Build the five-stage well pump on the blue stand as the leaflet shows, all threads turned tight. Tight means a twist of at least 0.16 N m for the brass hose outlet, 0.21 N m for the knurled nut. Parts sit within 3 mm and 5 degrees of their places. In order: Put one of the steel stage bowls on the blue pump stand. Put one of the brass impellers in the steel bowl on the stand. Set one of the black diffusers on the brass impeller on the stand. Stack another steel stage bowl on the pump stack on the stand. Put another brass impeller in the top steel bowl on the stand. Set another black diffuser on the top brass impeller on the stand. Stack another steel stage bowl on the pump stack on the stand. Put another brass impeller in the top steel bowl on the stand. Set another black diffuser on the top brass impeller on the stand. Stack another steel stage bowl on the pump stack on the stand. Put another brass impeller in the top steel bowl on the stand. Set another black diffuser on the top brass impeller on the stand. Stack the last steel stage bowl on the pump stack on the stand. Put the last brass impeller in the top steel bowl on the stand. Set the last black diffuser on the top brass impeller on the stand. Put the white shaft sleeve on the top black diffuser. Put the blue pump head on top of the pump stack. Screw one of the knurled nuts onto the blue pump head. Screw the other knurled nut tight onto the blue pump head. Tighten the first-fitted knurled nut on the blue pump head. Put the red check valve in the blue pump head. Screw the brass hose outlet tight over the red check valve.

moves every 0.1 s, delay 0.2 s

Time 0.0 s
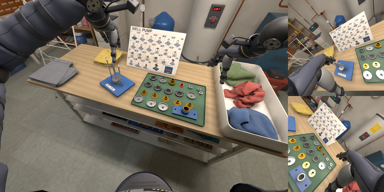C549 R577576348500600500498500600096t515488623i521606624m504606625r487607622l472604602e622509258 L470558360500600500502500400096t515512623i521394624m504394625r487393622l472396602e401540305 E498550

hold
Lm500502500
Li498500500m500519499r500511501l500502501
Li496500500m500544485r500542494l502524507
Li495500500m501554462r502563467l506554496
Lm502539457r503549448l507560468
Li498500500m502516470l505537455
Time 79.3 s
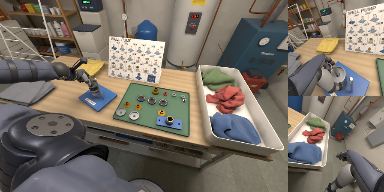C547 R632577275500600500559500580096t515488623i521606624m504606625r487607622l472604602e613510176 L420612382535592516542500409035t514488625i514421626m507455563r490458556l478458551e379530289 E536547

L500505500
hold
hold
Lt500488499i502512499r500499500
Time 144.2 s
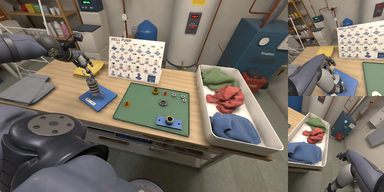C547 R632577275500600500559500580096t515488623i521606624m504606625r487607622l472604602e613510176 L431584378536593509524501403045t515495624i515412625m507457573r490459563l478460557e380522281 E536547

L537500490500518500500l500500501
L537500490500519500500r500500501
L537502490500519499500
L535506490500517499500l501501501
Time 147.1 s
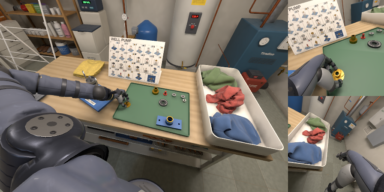C547 R632577275500600500559500580096t515488623i521606624m504606625r487607622l472604602e613510176 L471639365537593491476501403018t515478624i515433625m507457573r490459565l479461559e388551314 E536547

Lt500499501i500502500r500500501
Lt499498501i499503501
Lt500495500
Lt500495500i500505500
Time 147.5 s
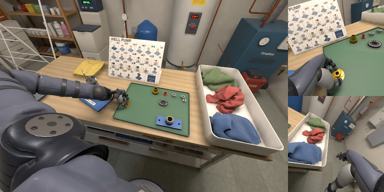C547 R632577275500600500559500580096t515488623i521606624m504606625r487607622l472604602e613510176 L471639365537593492476501403015t515476624i516433625m506457574r490460566l479461560e388551315 E536547

Lt500495500i501507500
Lt500496500i501507500
Lt500499499i500503499
Lt500494498i501506497m500500499r500500499l500500499
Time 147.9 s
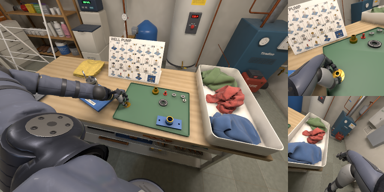C547 R632577275500600500559500580096t515488623i521606624m504606625r487607622l472604602e613510176 L471639365537593492476501403008t515471625i515439626m506457574r490460566l479461560e388551314 E536547

Lt501489497i502510496m500500497r500500497l501500497
Lt501487497i502511497
L500498500m500500497r500500497l501499497
L500488500i501511496m500500497r500500497l501500497
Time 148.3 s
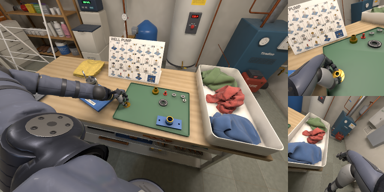C547 R632577275500600500559500580096t515488623i521606624m504606625r487607622l472604602e613510176 L471639365537593492476501403007t515470624i516440625m506457572r490460564l479461558e388551314 E536547

L499475501t501489497m500500497r500500497l500500498
L496465501499498500500m500500497r500500497l500500498
L492460502499497500500
L485456504500494500500m500500497r500499497l500499498e488483476
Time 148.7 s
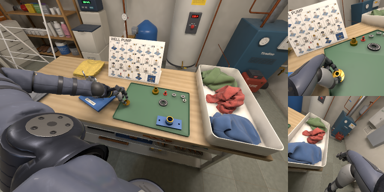C547 R632577275500600500559500580096t515488623i521606624m504606625r487607622l472604602e613510176 L470632366537593492476501403006t515470624i516440625m507457569r490460561l479461555e387549312 E536547

L477455506500491500500e487482471
L471455508500489500500t502489497m500500497l500499498e489481470
L468457508500488500500r499499498
L467457509500488500500
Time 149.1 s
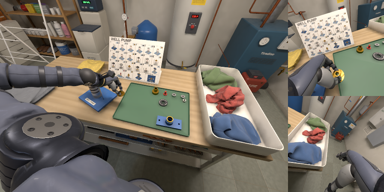C547 R632577275500600500559500580096t515488623i521606624m504606625r487607622l472604602e613510176 L463614368537593495487500401006t515470624i516440625m507456565r490459558l479460552e382541303 E536547

L467458510500487500500m500499499r500499499l500499499
L463462511500486500500
L459468512500484500500t501489497m500499499r500498499
L456478512500483500500e497495481
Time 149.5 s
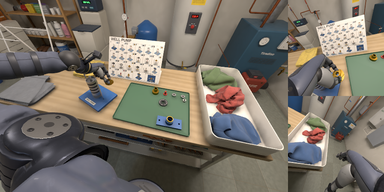C547 R632577275500600500559500580096t515488623i521606624m504606625r487607622l472604602e613510176 L448595372537593503506500400007t516470624i516440625m507456564r490458556l478459551e378533290 E536547

L455487513500483500500e498497486
L460494512499484500500
L466498510499487500500
L476503507500491500500
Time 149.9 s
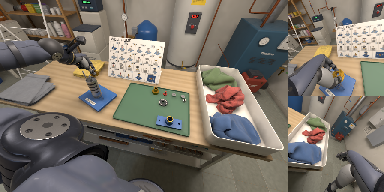C547 R632577275500600500559500580096t515488623i521606624m504606625r487607622l472604602e613510176 L430587378536593511530500405007t516470624i516440625m507455563r490457555l478458551e377530282 E536547

L485506504501494501500
L493505502
L498501501500499500500
L500500500
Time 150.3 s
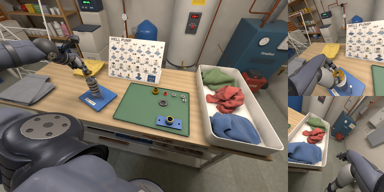C547 R632577275500600500559500580096t515488623i521606624m504606625r487607622l472604602e613510176 L420588381534593516542500409007t516470624i516440625m507455563r490457555l478458551e377528280 E536547

hold
L500501499
L500506500
L501512501
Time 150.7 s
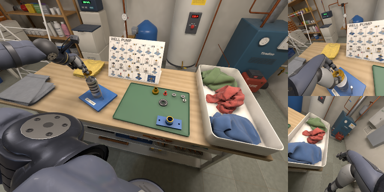C547 R632577275500600500559500580096t515488623i521606624m504606625r487607622l472604602e613510176 L420588381534593515542500409007t516470624i516440625m507455563r490457555l478458551e377528281 E536547

L501514501
L500514500
L500515499
L501515500
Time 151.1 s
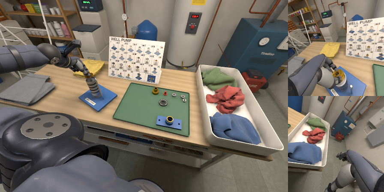C547 R632577275500600500559500580096t515488623i521606624m504606625r487607622l472604602e613510176 L420593381534593515542500409007t516470624i516440625m507455563r490457555l478458551e377529282 E536547

L501516499
L500515499
L500511499
L500508499
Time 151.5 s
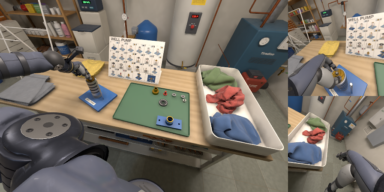C547 R632577275500600500559500580096t515488623i521606624m504606625r487607622l472604602e613510176 L420600381534593516542500409007t516469624i515439625m507455563r490457555l478458551e377531284 E536547

hold
hold
hold
Lt500492498i501509498
L500499499t500497499i500503499
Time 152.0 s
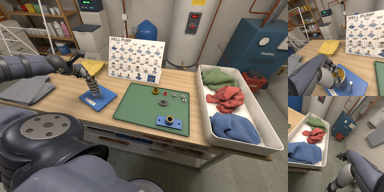C547 R632577275500600500559500580096t515488623i521606624m504606625r487607622l472604602e613510176 L420603381534593516542500409007t516469624i515439625m507455563r490457555l478458551e377532285 E536547

L500498499t500501500i500499500
L500496500t500502500i500498500
L500486500t500504500i500498500
L500475500t500505500i500497500
L501464499t500511500i500488500m500501505r500502504l500501504
